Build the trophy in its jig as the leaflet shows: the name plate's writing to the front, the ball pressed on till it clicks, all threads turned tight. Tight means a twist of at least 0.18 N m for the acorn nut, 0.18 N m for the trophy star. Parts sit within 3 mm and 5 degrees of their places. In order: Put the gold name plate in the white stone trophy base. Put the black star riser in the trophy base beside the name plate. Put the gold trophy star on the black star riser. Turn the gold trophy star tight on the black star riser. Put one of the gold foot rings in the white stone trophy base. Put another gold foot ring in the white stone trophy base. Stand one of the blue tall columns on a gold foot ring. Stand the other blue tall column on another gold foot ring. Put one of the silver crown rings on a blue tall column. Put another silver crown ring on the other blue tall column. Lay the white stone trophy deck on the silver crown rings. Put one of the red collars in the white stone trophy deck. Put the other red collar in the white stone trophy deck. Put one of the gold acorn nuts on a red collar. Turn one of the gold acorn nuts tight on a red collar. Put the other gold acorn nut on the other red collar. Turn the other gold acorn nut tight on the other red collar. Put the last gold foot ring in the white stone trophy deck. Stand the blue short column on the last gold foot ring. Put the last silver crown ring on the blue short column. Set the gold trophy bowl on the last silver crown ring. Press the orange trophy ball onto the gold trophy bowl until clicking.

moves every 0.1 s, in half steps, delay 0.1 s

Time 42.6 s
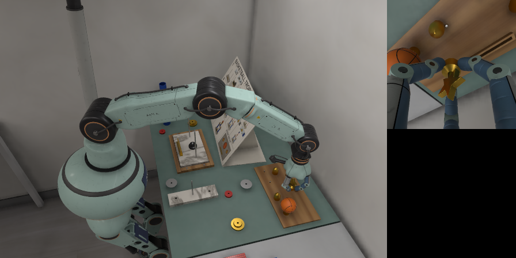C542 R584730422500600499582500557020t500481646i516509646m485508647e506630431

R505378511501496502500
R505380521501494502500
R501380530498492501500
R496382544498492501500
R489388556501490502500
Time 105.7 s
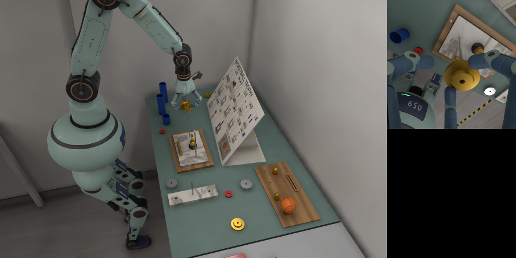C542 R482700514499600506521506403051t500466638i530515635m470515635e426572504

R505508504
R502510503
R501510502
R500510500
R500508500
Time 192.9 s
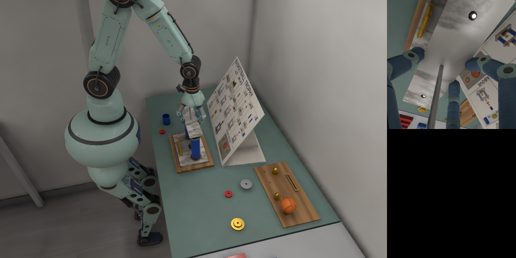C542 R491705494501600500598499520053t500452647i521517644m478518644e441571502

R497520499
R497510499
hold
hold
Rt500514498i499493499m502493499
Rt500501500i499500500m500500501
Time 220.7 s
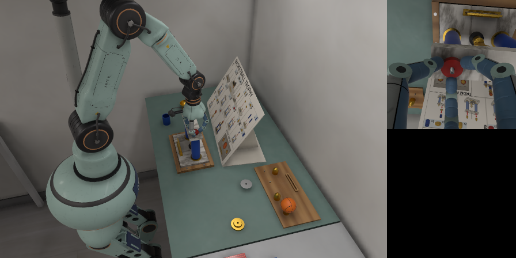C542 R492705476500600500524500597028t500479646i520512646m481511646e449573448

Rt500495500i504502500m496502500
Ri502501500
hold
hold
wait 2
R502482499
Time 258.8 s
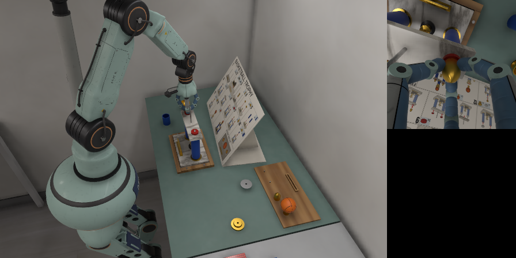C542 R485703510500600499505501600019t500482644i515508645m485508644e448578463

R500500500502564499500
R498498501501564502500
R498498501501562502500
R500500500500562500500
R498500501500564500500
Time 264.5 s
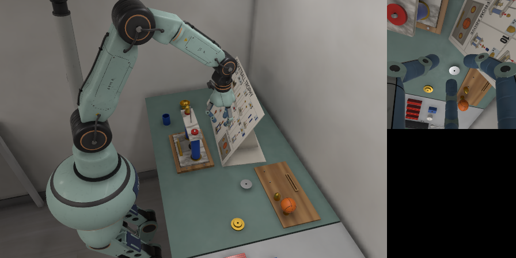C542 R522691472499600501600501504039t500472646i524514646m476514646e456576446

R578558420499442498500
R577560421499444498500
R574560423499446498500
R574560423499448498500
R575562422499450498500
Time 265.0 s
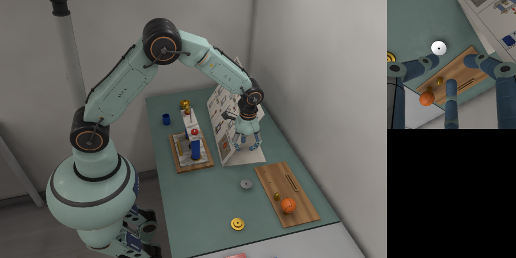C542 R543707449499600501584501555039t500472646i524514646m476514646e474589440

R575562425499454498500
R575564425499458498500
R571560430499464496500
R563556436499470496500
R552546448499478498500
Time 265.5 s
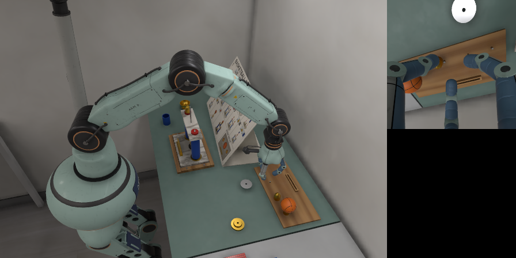C542 R562723429499600500556500583039t500472646i524514646m476514646e491609431

R542538459499486498500
R530530470499492498500
R520520479499496498500
R510510490499498498500
hold
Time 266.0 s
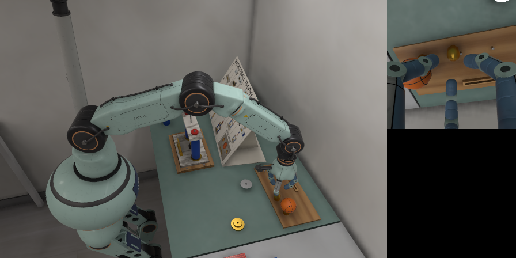C542 R571731420499600500547500588039t500472646i524514646m476514646e497623425

hold
hold
R503520505
R507542510
R506556508
R502556503
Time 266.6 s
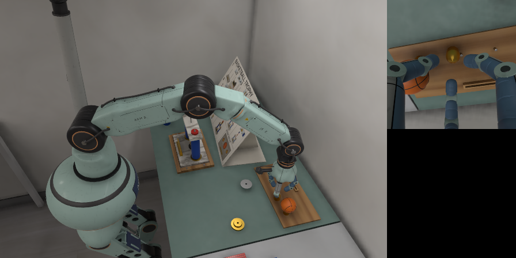C542 R572736420500600500547500588039t500472646i524514646m476514646e499627426

R500544500
R500532500
R500516500
hold
hold
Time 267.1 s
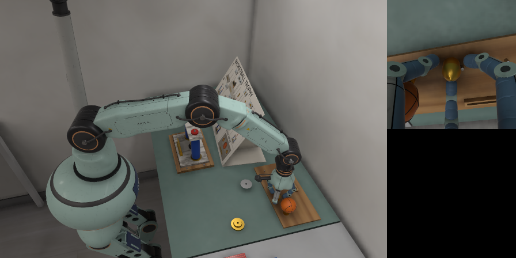C542 R572747421499600500547501588039t500472646i524514646m476514646e501635426

R500500500t500505500i496497500m503498500
hold
Rt500505500m503498500
Rt500505500i496498500m503498500
Rt500505500i496498500m503498500
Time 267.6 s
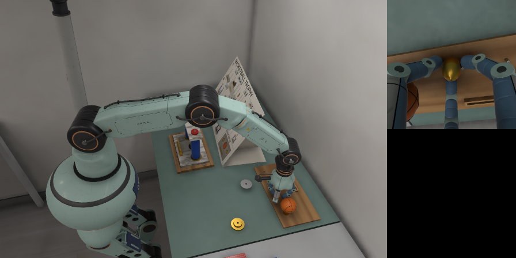C542 R572747421500600500547500588031t500477646i520511646m479512646e501635426

Rt500505500i496498500m503498500
Rt500505500i496498500m503498500
Rt500499500i500499500m504498501
Rt500499500
Rt500504498i496497498m502499499
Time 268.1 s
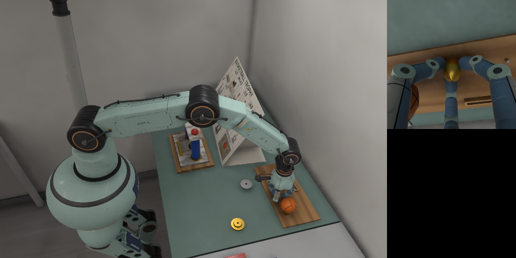C542 R572746421500600500547500588024t500481647i517510647m483510647e501635426

Rt500510496i489494495m508496495
Rt500512495i486492493m511494493
Rt500510496
hold
Rm510494495
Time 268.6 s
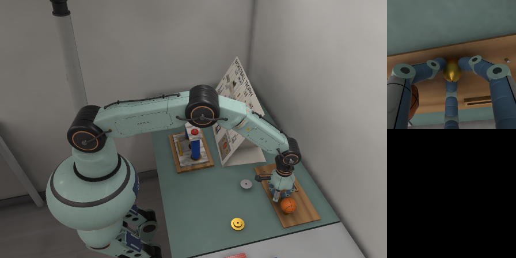C542 R572747421500600500547500588020t500483646i516510647m484509646e501635426

hold
hold
R498482501
R497462502500496500500
R482442512500486500500
R464428525500472500500
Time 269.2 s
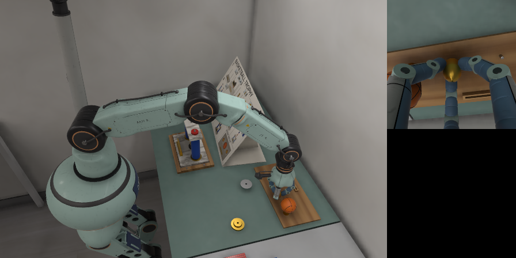C542 R572741421500600500545500589020t500483646i516510646m484509646e500632426

R442424539500456500500t500510496i487492494m511495495
R424424552500440500500t500512495i485491492m513494494
R414432561501428502500t500513494i484490491m514493493
R411440561499422503500i483489490m515492492
R411444561499416503500
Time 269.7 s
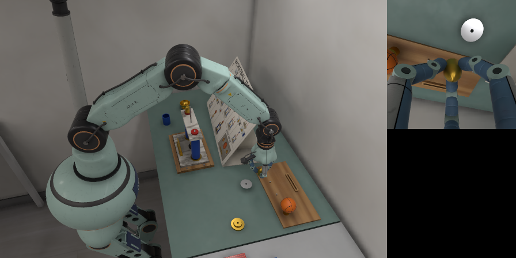C542 R553721435501600500494500600020t500484646i516510647m484510646e488605432

R416452557499414503500
R416454557499412503500
R419458558499414503500
R415458560499414503500
R412460560499416503500
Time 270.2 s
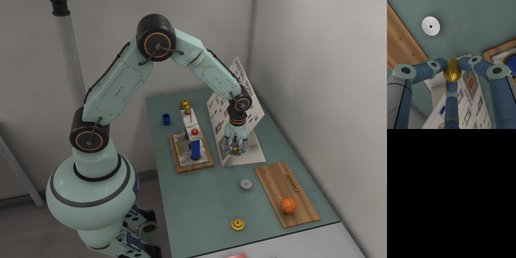C542 R530708451501600500424501564020t500484646i516510646m484510646e471586439

R407458563501414502500
R407460563501418502500
R407462563499428503500
R412466563499440503500
R425474553501454502500
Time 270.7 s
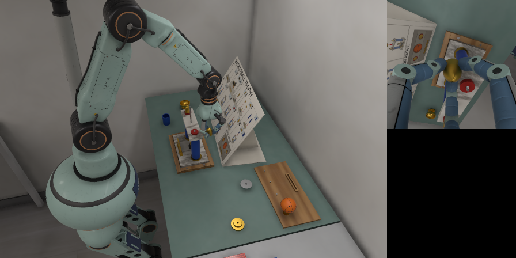C542 R505697468501600499400501496020t500484646i516510646m484510646e451573443

R437480543501468502500i482490490m514492493
R454490532501480502500
R468496524501488502500
R485500513t500511495i485491492m512494494
Rt500509496i488492494m510495496
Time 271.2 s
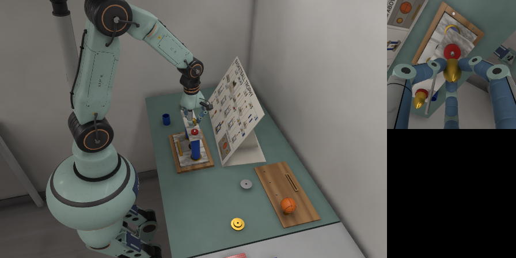C542 R491694477501600500404501473020t500484646i515510646m484509646e441569444

R500500500
hold
Rm511495495
R502504499
R503508498
R502508496
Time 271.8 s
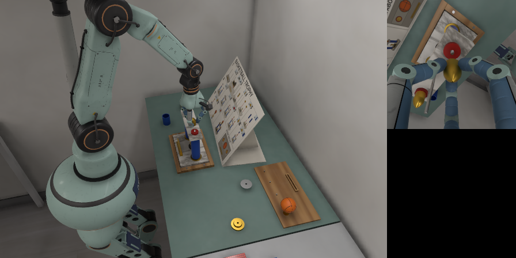C542 R491694477500600500404500473020t500484646i516510647m483510646e441569444

R502506496
R505506497
R505508497
R503508498
R502508499
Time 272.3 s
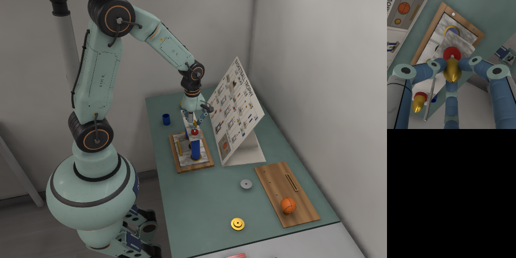C542 R492696476500600500404500473020t500484646i516510647m483510646e443570444

R501510497
R501510497
R500510500
R500510500
R500510500
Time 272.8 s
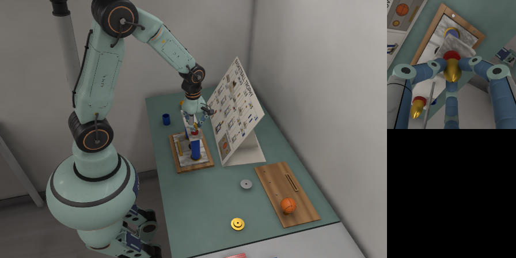C542 R492699476500600500404500473020t500484646i516510647m483510646e445571445

R500510500
R500512500
R500512500
R500512500
R500500500t499510496i487491493m512496495
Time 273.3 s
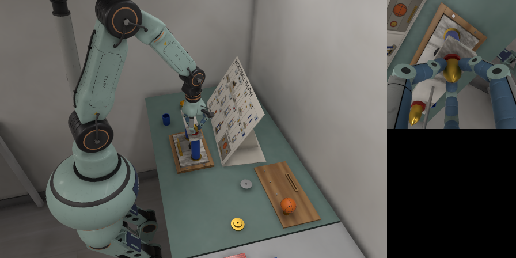C542 R492702476500600500404500473020t500484646i515510646m483510646e447572446

Rt499511495i485491492m513495494
Rt499511495
Rt499511495
Rt499511495
hold
Rt499510495i486491492
R500500500500514500500t499508496i489492494m508497497
R500500500500538500500t499507497i490493495m507498497
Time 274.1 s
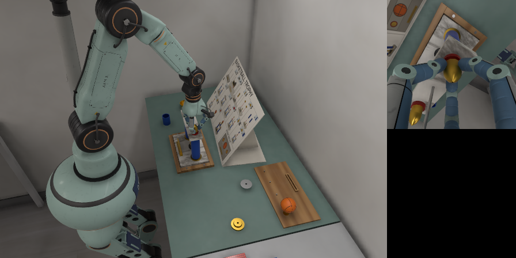C542 R492702476500600500403500474020t500484646i515510646m484510646e447572446

R500500500500568500500t499507497m508497497
R500500500500596500500t499507497
R500500500500612500500t499507497m508495496
R500500500500614500500t499508496i487494493m509495495
R500500500500616500500t499509496i486493493m510494495
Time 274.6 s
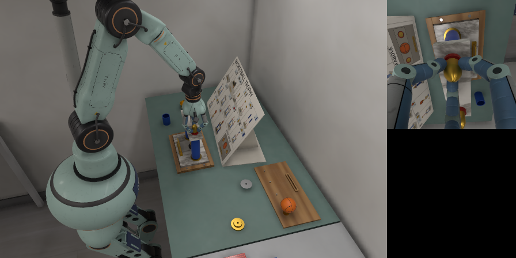C542 R492702476500600500414500552021t500484646i516510647m484511646e447572446

R501500502500616500500t499510495i485493492
R501500502500616500500t499510495
R501500502500616500500t499510495
R501500502502616499500
R502500503502616499500
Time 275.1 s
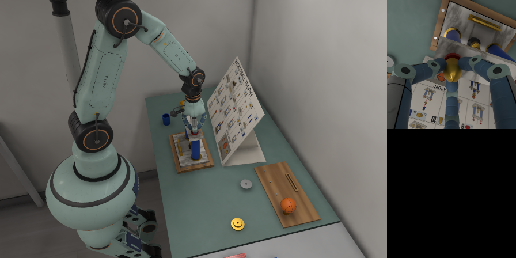C542 R492702476500600499507501600020t500483646i516510646m484510646e447572447

R502500503500618500500
R504500502500614500500
R504500502502616499500
R503500501502618499500
R503500501500616500500
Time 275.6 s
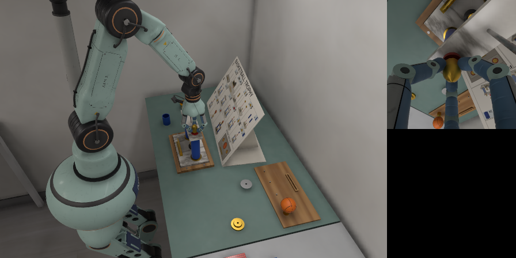C542 R492702476500600500592500538020t500483646i516509646m484510646e447572447

R504500502500618500500
R504500499500616500500
R504500499500616500500t499511495i486495493m510495495
R503500501499618498500
R504500499499616498500
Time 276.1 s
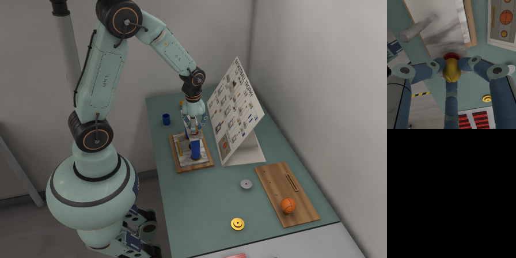C542 R492702476499600500575500434020t500483646i515509646m484509646e447572447

R503498498502614499500
R502498499502614499500
R502500499499616498500
R502500499497618499500
R502498499500600500500t499511495i488493494
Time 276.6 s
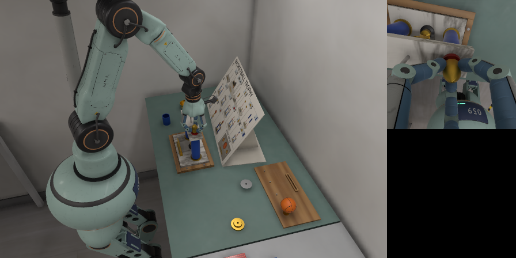C542 R492702476500600500475500403020t500483646i515510646m483509646e447572447

R501498497500578500500t499510496m511496496
R499500498500530500500t500505498i494496497m505498498
R499500498500478500500t500499500i500501500m500499500
R499498498500434500500t500497500i502501500m498501500
R500500500500402500500t500496500i504502500m497502500
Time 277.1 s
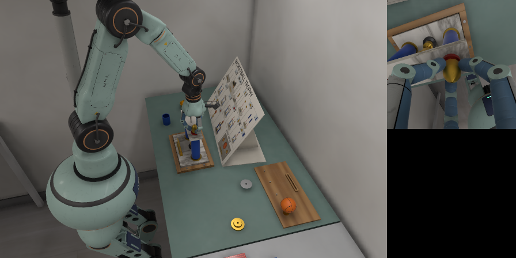C542 R492702476500600500448500414023t500482647i515511646m482509647e447572447

R500500500500386500500i503501500
R500500500500382500500
R500500500500382500500t500498500i501500500m500501500
R500500500500384500500t500498500i501499500
R500500500500382500500i502499500
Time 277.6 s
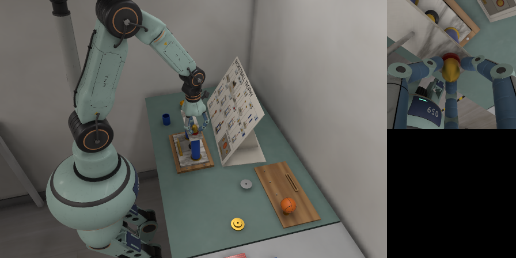C542 R492702476500600500550500414029t500478647i518512646m480511647e447572447

R500500500500380500500
R500500500500382500500
R502500499500384500500
R502502499500382500500
R500502500498380501500
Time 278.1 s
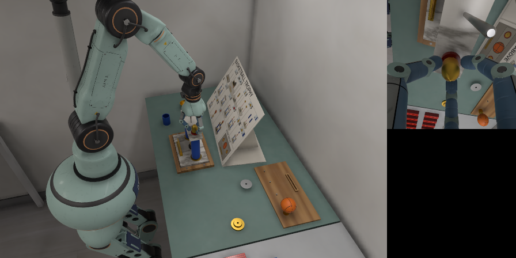C542 R492702476500600500600500508031t500477647i520512646m480512647e447572446

R500500500498380501500
R500500500501382502500
R500500500501382502500
R500500500500382500500
R500500500500382500500
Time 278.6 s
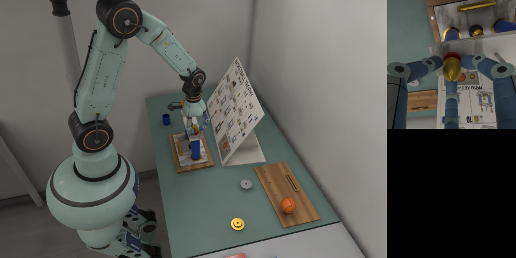C542 R492702476499600500535500594031t500477647i520512646m480512647e447572447

R498500501500384500500
R500500500500384500500
R500500500500382500500
R500500500500382500500
R500500500500382500500
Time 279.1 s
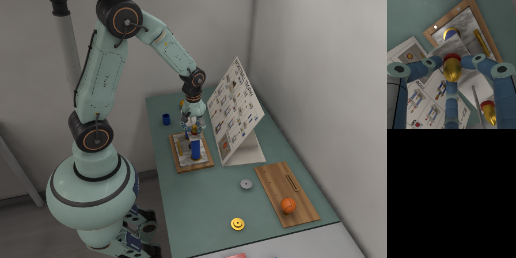C542 R492702476499600500431500572031t500477647i520512646m480512647e447572447

R500500500500382500500
R500500500500382500500t500501500m501499500
R500500500500398500500t500505500i496498500m504497500
R500500500500422500500
R500500500500454500500t500505500m504498500
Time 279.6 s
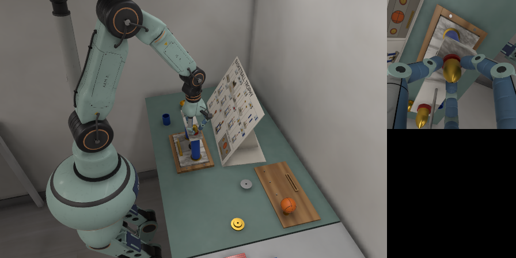C542 R492702476499600499403499478027t500480647i519511646m481510647e447572447

R500500500500480500500t500501500i499500500m502500500
Rt500503498i496497498m506497497
Rt500506497i492495496m510495495
hold
R500500500500516500500t500507497i492495496
R500500500500540500500t500506498
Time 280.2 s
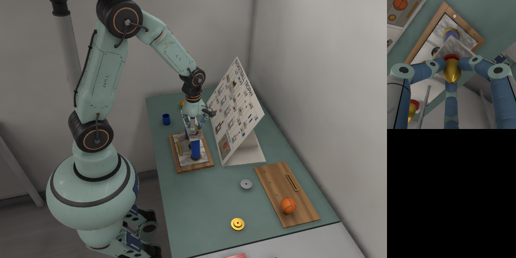C542 R492702476499600499407499463021t500482646i516510646m483509646e447572447

R500500500500570500500
R500500500500600500500i492496497m508494496
R500500500500614500500
R500500500500618500500t500507497i490496496m510493495
R500500500500618500500t500508496i488495494m511493494
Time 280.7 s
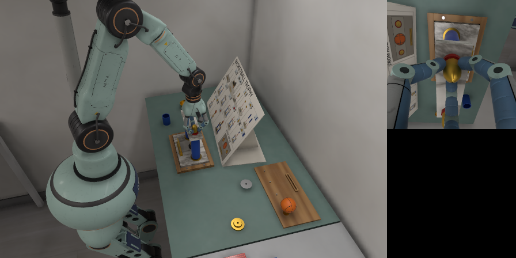C542 R492702476499600500406499535021t500483646i517509646m484509646e447572447

R500500500499616498500t500509496m511492494
R500500500499616498500
R501498502500620500500
R501498502500618500500
R501500502500618500500
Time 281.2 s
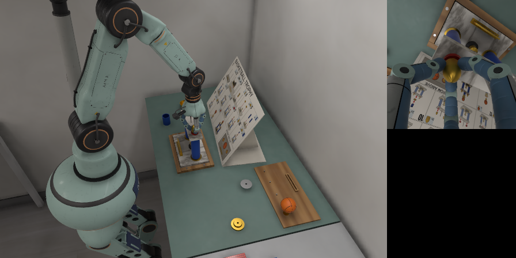C542 R492702476500600499491501600020t500483646i516509646m484509646e447572447

R501500502502618499500
R501498502502618499500
R501498502500618500500
R501498502500618500500
R501498502500616500500
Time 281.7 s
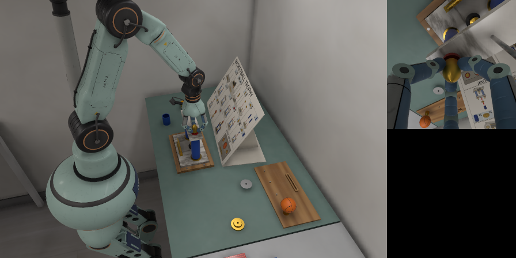C542 R492702476499600500586501551020t500482646i516509646m484508646e447572447

R502498499500616500500
R502498499500618500500
R500498500499616498500
R500498500499616498500
R500498500500618500500
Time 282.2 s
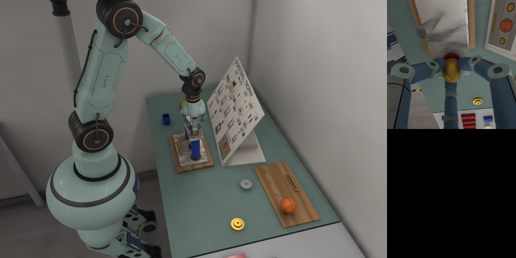C542 R492702476499600499584500445020t500482646i516509646m484508646e447572447

R502498499500616500500
R500498500499620498500
R500498500499618498500
R499498498500616500500
R499498498500602500500
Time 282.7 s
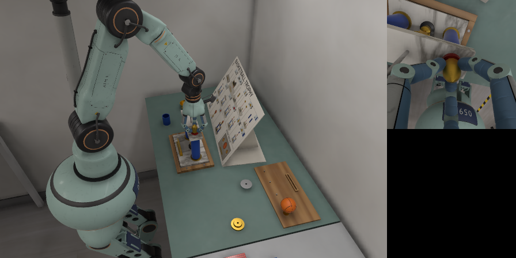C542 R492702476499600499487499401020t500482646i516509646m484508646e447572447

R500498500500576500500i490495496m511494495
R500498500500532500500t500504498i495498498m505497498
R499498498500480500500t500499500i500500499m499500500
R499498498500434500500t500497500i502501500m498501500
R500500500500402500500t500497500i503501500m497502500
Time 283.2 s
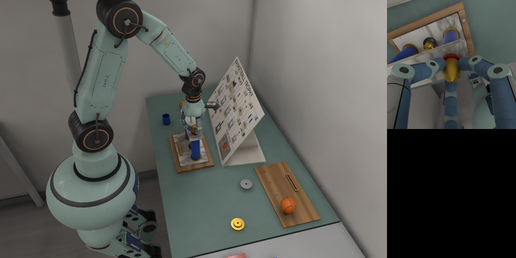C542 R492702476499600500443500418022t500482646i516510646m483508647e447572447

R498500501500386500500
R498500501500382500500
R500500500500382500500t500498500m500501500
R502500499500382500500i501501500m500501500
R500500500500384500500m500501500
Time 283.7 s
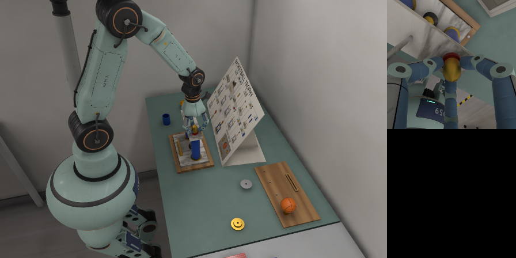C542 R492702476500600499542500409028t500478646i519511646m480510647e447572447

R500500500500380500500i501501501
R500500500501380502500
R500500500501382502500m500501500
R500500500500384500500
R500500500500384500500
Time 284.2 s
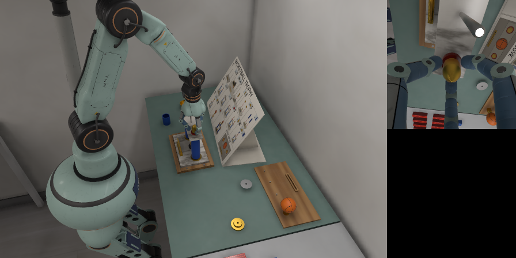C542 R492702476499600500600501498031t500477646i520512647m480511647e447572447

R500500500500382500500
R500502500500384500500
R500500500500382500500
R500500500500382500500
R500500500500382500500
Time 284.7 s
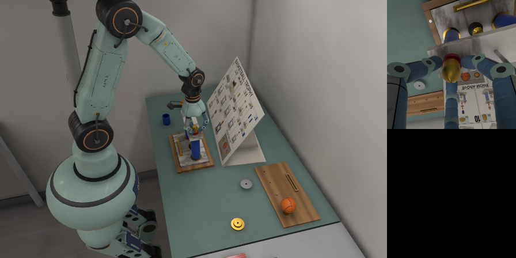C542 R492702476500600500546500589031t500477646i520512647m480512647e447572447

R500500500500382500500
R500500500500382500500
R500500500500384500500
R500500500500382500500
R500500500500380500500
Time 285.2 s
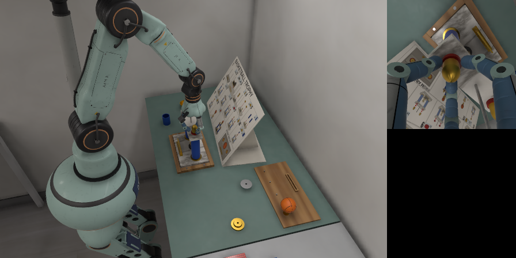C542 R492702476499600500440500580031t500477646i520512647m480512647e447572447

R500500500500384500500
R500500500500384500500t500501500i498499500m501499500
R500500500500398500500t500505500i495497500m504497500
R500500500500422500500
R500500500500452500500t500505500m504497500
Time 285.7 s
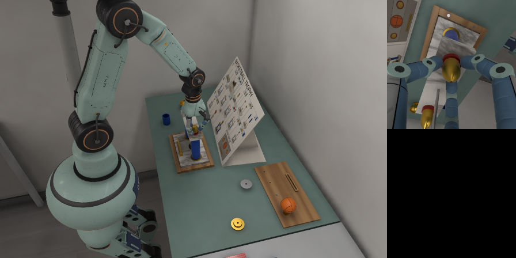C542 R492702476499600500401499485028t500478646i519511647m481511647e447572447

Rt500502499i496498498m504498498
Rt500505497i492495495m508496496
R500500500500500500500t500509495i488492493m512494493
hold
hold
R500500500500516500500t500508497m510495495
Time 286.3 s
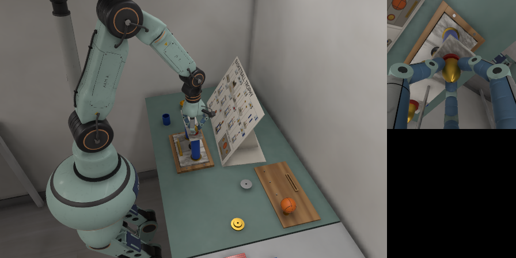C542 R492703476499600499407499464021t500481646i516509646m484509646e447572447

R500500500500540500500
R500498500500570500500i489494494
R500498500499598498500
R500500500499612498500
R500500500500618500500
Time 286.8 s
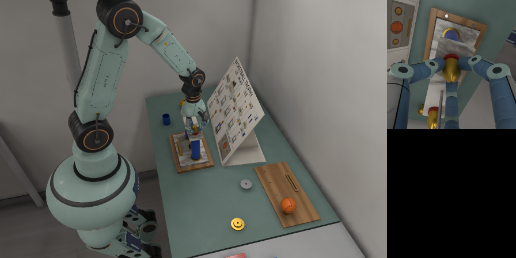C542 R492703476499600499401500513021t500481646i516509646m485509646e447572447

R500498500500618500500
R500498500500618500500
R500500500500618500500
R500500500500620500500
R500498500500618500500
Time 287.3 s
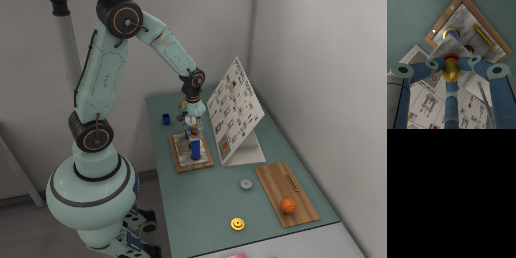C542 R492703476500600500469500595021t500481646i516509646m485509646e447572447

R500498500500616500500
R500498500500616500500
R500498500500618500500
R500498500500620500500t500508496m509493495
R500498500500618500500
